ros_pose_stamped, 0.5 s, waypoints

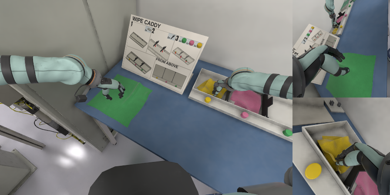R 484 -426 23, -14 10 -98, 92 -36 -17, 0, tips 12 35 106, 21 39 105, 4 40 105. L 438 84 133, 0 0 -100, -28 96 0, 28, tips 13 -19 104, 20 -60 105, 6 -60 105. Base. Camera 114 -9 577, 57 -7 -82, -11 -99 1
right_pose: {position: {x: 0.4838, y: -0.4264, z: 0.0227}, orientation: {x: -0.823, y: -0.561, z: 0.029, w: 0.082}}
right_gripper: {position: 0.0000}
right_thumb: {thumb_x: 0.0119, thumb_y: 0.0346, thumb_z: 0.1056}
right_index: {index_x: 0.0208, index_y: 0.0392, index_z: 0.1045}
right_middle: {middle_x: 0.0035, middle_y: 0.0403, middle_z: 0.1054}
left_pose: {position: {x: 0.4382, y: 0.0842, z: 0.1330}, orientation: {x: -0.139, y: 0.990, z: -0.001, w: 0.002}}
left_gripper: {position: 0.0280}
left_thumb: {thumb_x: 0.0126, thumb_y: -0.0192, thumb_z: 0.1041}
left_index: {index_x: 0.0195, index_y: -0.0596, index_z: 0.1054}
left_middle: {middle_x: 0.0056, middle_y: -0.0599, middle_z: 0.1053}
base: {forward: 0.0000, left: 0.0000, turn_left: 0.000}

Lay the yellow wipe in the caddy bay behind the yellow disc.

right_pose: {position: {x: 0.4858, y: -0.4267, z: 0.0327}, orientation: {x: -0.824, y: -0.561, z: 0.027, w: 0.079}}
right_gripper: {position: 0.0508}
right_thumb: {thumb_x: 0.0132, thumb_y: 0.0095, thumb_z: 0.1044}
right_index: {index_x: 0.0185, index_y: 0.0745, index_z: 0.1037}
right_middle: {middle_x: 0.0056, middle_y: 0.0746, middle_z: 0.1037}
left_pose: {position: {x: 0.4380, y: 0.0841, z: 0.1333}, orientation: {x: -0.140, y: 0.990, z: -0.001, w: 0.001}}
left_gripper: {position: 0.0282}
left_thumb: {thumb_x: 0.0127, thumb_y: -0.0192, thumb_z: 0.1041}
left_index: {index_x: 0.0195, index_y: -0.0593, index_z: 0.1050}
left_middle: {middle_x: 0.0056, middle_y: -0.0599, middle_z: 0.1051}
base: {forward: -0.0001, left: 0.0003, turn_left: 0.001}
